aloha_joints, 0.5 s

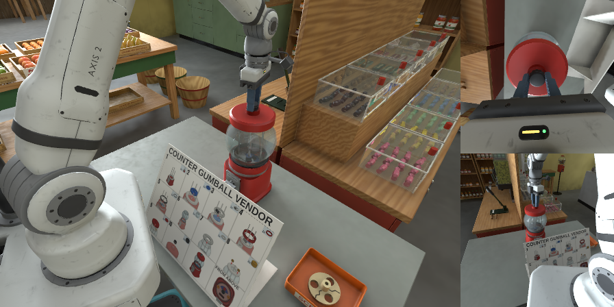R joints -25 27 98 0 55 77, 547 231 364, 0 1 -100, -79 -61 0, 32. Torso joints 599. Base. Camera 191 -361 722, 34 70 -63, 91 -42 2
[-0.441, 0.468, 1.715, 0.007, 0.955, 1.353, 0.29, 0.599, 0.000, 0.000, 0.000]

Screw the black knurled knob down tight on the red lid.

[-0.442, 0.469, 1.714, 0.006, 0.957, 2.483, 0.00, 0.599, 0.000, 0.000, 0.000]
